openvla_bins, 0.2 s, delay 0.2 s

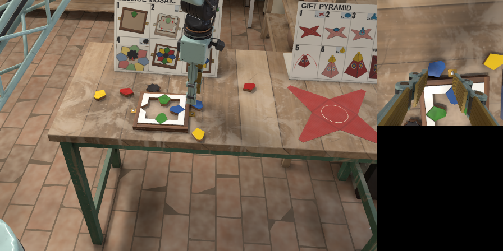R 19 -117 1305, -4 72 70, -25 67 -70, 56. Base. Camera 909, 3 -71 -70

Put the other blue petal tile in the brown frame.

128 128 128 128 128 128 82 128 128 128
